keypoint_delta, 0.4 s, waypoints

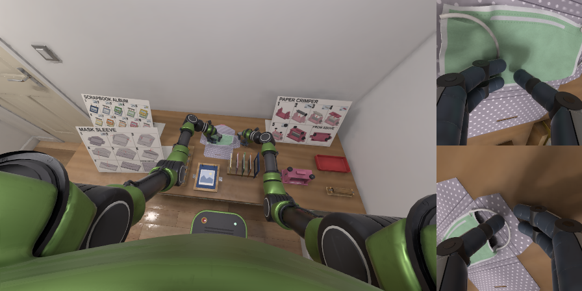R 154 836 521, -26 91 31, 68 40 -61, 12, tips 0 -14 145, 12 13 147, -12 17 148. L -11 840 521, 37 93 -2, 93 -38 -5, 9, tips 0 14 145, 12 -12 146, -12 -13 146. Base. Head 6 60. Camera 861, 0 87 50, 100 0 0

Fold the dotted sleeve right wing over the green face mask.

R506502500501501496495498502t500500499i500500500m500493498 L500503501504498497496502498t500500500i500494503m500499501 B500500500 E496500
